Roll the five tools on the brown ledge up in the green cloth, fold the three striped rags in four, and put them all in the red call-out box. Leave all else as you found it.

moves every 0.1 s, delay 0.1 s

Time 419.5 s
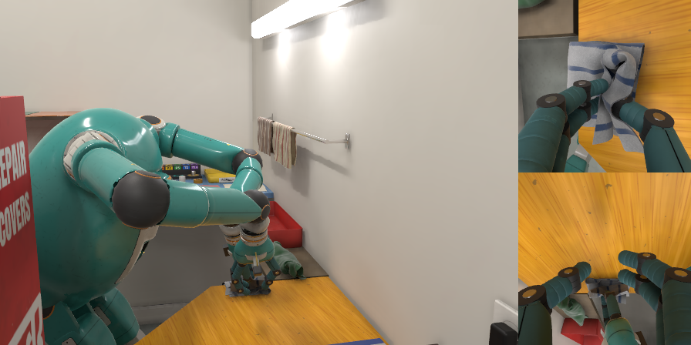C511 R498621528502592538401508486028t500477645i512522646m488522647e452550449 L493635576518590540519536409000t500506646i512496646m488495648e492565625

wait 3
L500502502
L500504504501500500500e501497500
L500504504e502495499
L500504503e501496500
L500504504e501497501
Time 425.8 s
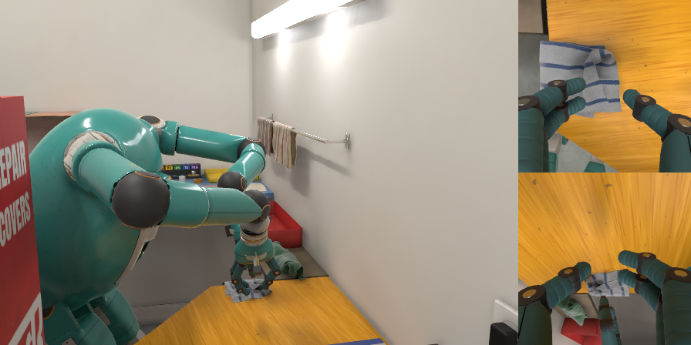C511 R498621528502592538401508486028t500477645i512522646m488522647e452550449 L495624568520598504519500402040t500529646i512472647m488472646e495557638

L500501504494501502500
L500501504494501501500
L500501504494500501500
L501501504494500502500
L501501504494501502500
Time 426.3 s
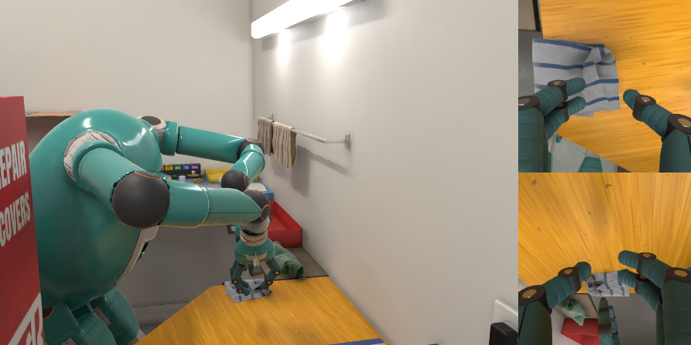C511 R498621528502592538401508486028t500477645i512522646m488522647e452550449 L495625570518598492518489402040t500529646i512472647m488472646e494559647

L500501503494501501500
L500501503494501501500
L500502504494501502500
L500502504494501502500
L501502503494500501500
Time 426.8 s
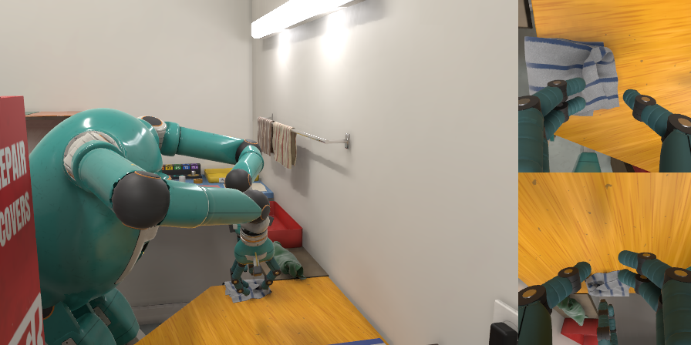C511 R498621528502592538401508486028t500477645i512522646m488522647e452550449 L495626572515597481517478404040t500529646i512472647m488472646e491561656

L500502503494500501500
L500502503494501501500
L500503503494501502500
L500503503494501502500
L500503503494501501500
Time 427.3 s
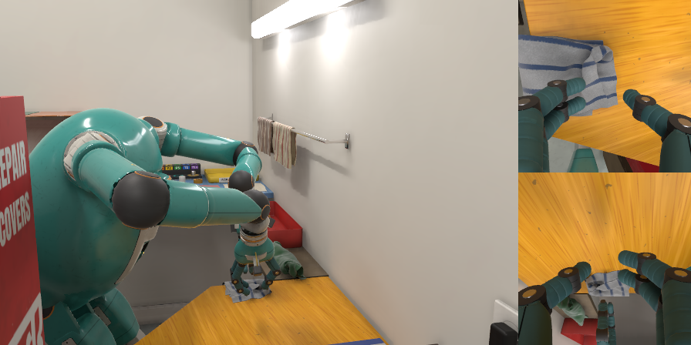C511 R498621528502592538401508486028t500477645i512522646m488522647e452550449 L495627573512595470516468407040t500529646i512472647m488472646e488563664

L500503503494501501500
L500503503494500502500
L500503502494500502500
L500504503494501501500
L500507503496501501500
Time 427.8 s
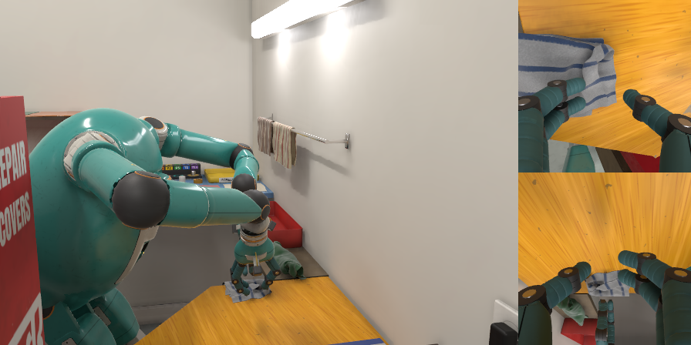C511 R498621528502592538401508486028t500477645i512522646m488522647e452550449 L495628575509591459516459410040t500529646i512472647m488472646e485566671

L500510502498500501500
L500513501
L499515501
L499514501
L500510501
